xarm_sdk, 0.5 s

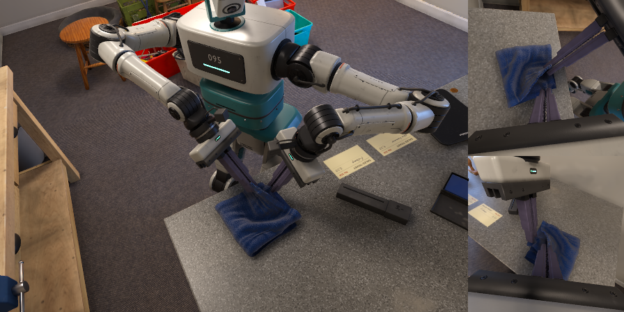R 383 264 87, 2 67 -74, 100 -3 0, 3. L 338 309 66, 11 -37 -92, -47 -84 27, 4. Camera 743 556 741, -48 -44 -75, -57 81 -11
right.set_servo_cartesian([382.6, 263.9, 87.0, 179.7, -42.0, 88.2])
right.set_gripper_position(18)
left.set_servo_cartesian([338.1, 308.7, 65.8, 163.5, -15.6, -25.0])
left.set_gripper_position(24)

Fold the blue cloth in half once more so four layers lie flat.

right.set_servo_cartesian([429.4, 234.8, 129.9, 179.7, -42.0, 88.2])
right.set_gripper_position(1)
left.set_servo_cartesian([375.7, 287.0, 121.5, 163.3, -15.8, -24.9])
